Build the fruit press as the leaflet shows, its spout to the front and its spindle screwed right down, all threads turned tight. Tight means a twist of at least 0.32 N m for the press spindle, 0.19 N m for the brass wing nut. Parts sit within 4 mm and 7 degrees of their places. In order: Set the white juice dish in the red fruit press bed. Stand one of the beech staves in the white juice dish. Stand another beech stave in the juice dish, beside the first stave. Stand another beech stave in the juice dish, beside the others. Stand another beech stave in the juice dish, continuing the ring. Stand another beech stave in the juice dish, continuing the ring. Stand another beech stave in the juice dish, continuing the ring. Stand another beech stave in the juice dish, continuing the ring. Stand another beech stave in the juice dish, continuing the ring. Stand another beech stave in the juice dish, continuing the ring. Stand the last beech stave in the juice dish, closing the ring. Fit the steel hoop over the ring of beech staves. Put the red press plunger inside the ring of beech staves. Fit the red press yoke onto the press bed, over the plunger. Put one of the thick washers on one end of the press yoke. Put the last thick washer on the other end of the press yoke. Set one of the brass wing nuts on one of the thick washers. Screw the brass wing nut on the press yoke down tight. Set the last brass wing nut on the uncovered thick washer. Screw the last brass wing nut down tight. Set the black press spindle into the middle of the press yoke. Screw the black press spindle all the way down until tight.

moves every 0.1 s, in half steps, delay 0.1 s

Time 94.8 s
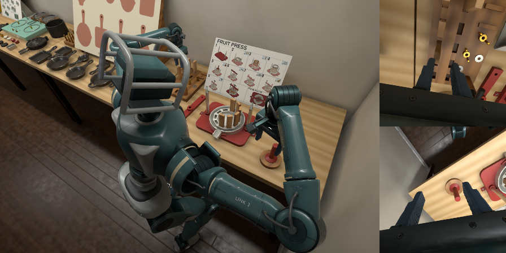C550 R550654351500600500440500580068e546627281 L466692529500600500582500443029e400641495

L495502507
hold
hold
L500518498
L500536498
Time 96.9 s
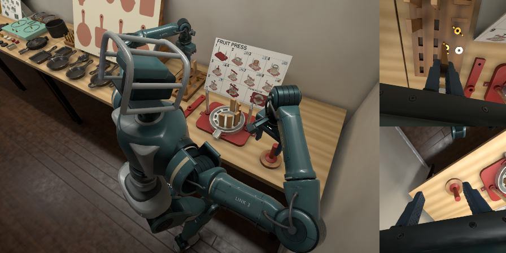C550 R550654351500600500440500580068e546627281 L485680515499600501569501428011e413632496

L592476415498532500500e574464495
L589490410498534498500e573468491
L584498405500534498500e575474489
L579500400500534500500e576480485
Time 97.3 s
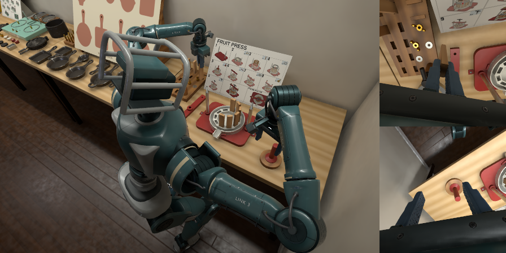C550 R550654351500600500440500580068e546627281 L504677496500600501550501413011e429626494

L573502397500532500500e574482483
L567506398498532500500e573486478
L555512406498528500500
L543520418500524500500
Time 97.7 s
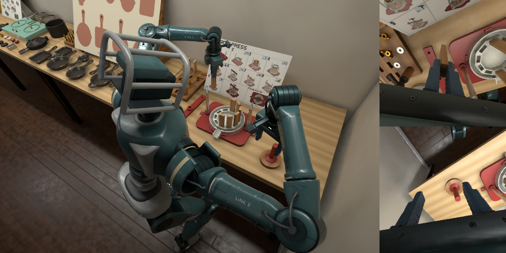C550 R551654351500600500440500580068e546627281 L518679475499600500529501404011e445622490

L536526425500522498500
L531530428498520498500
L529534430498520500500
L528534432500518500500
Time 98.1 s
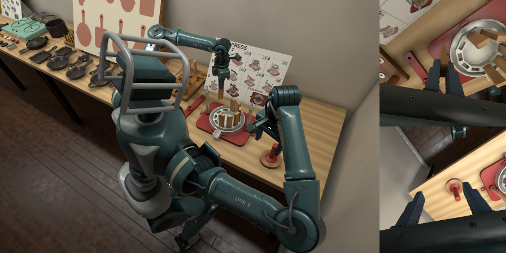C550 R550654351500600500440500580068e546627281 L525685460500600500514500401011e455624487

L522530443500516500500
L518522456500512500500
L510512477
hold
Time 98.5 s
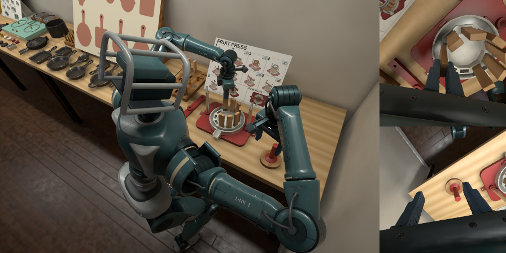C550 R551654351500600500440500580068e546627281 L529690450499600500505501400011e462625483

hold
hold
L498502502498502498500
L498504502
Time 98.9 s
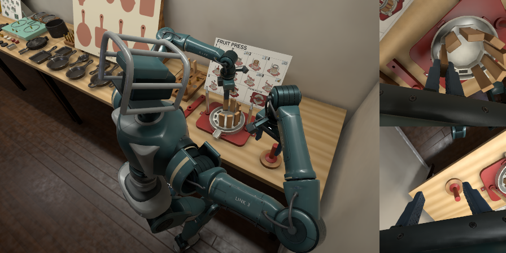C550 R551654351500600500440500580068e546627281 L529690450500600500504500400011e462625484

L498508502
L500512502
L500518502498500500500
L500522500e502504500
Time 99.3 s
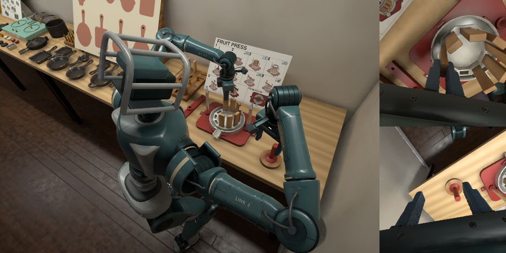C550 R551654351500600500440500580068e546627281 L529692451501600499504499400011e461627484

L498524500
L500520500
L500514500
hold
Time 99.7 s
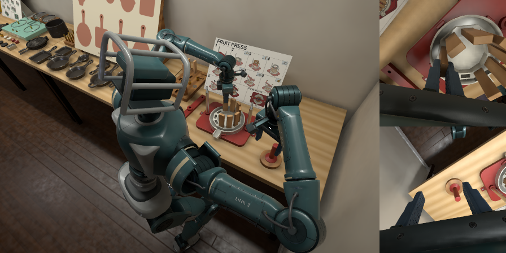C550 R550654351500600500440500580068e546627281 L528696451501600499504499400011e462628485

hold
L500502500500500500515
hold
L500502500
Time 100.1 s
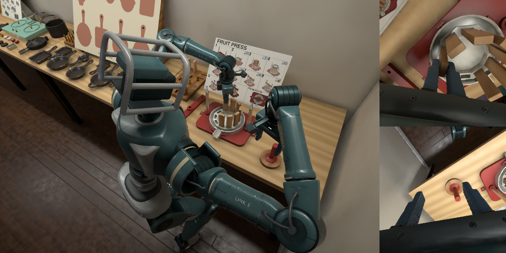C550 R551654351500600500440500580068e546627281 L528697451501600499504499400023e462628485

hold
L500488500
L500468502
L495456519500494500500
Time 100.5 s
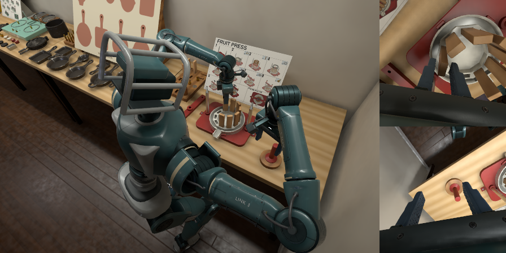C550 R551654351500600500440500580068e546627281 L528694451501600499504499400026e461627484

L481458549500486500500
L469466580500478500500
L460478599500472500500
L456486608500468500500
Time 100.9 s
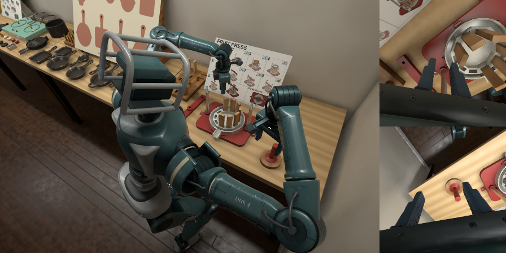C550 R550654351500600500440500580068e546627281 L523686466501600499519499402026e451625489

L454490610500468502500e437504523
L456494612502468502500e444504518
L456498610502470500500e446510517
L456500610502470500500e451516516
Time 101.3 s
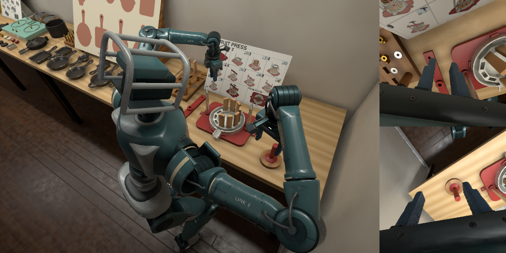C550 R551654351500600500440500580068e546627281 L512685492501600499543499410026e438627494

L454500610500468500500e459516513
L456500608500468502500e466512508
L456502610502470502500e475510506
L460506600502472500503
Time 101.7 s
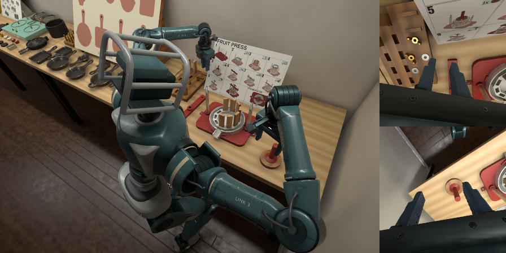C550 R550654351500600500440500580068e546627281 L504685512500600499560499420026e430630496

L464510589502474500500
L468514580502478500500
L471516574502480500500
L471518570502480500500
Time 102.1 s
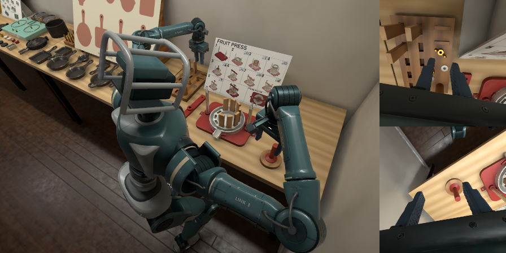C550 R551654351500600500440500580068e546627281 L497688530501600500573499432029e429633497

L471520570500480500500
L475520563500482500500
L481516549502486500500
L488508530502490500500
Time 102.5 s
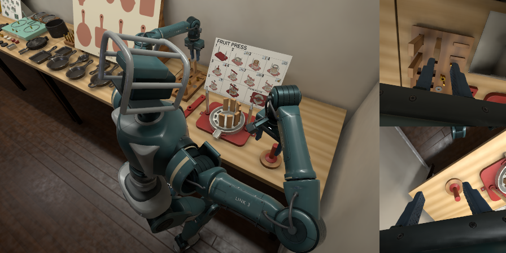C550 R550654351500600500440500580068e546627281 L492692543500600500581500442029e431636498

L496502513
L499500504
hold
hold
L500520498
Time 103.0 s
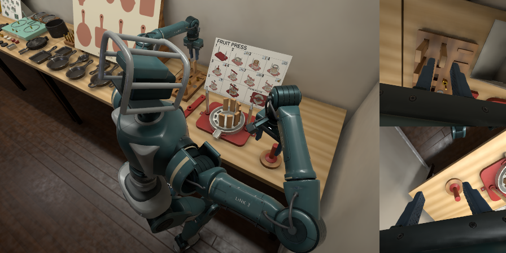C550 R551654351500600500440500580068e546627281 L491692544500600500583500444029e432637498

L502538498500500502500
R500500500 L502546498
L502538498500500500471
L500524498
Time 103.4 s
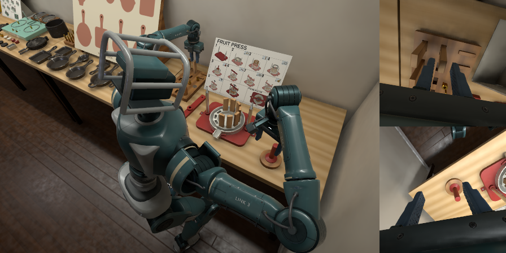C550 R551654351500600500440500580068e546627281 L491699544499600500583500444029e432640498

hold
L500500500
hold
hold
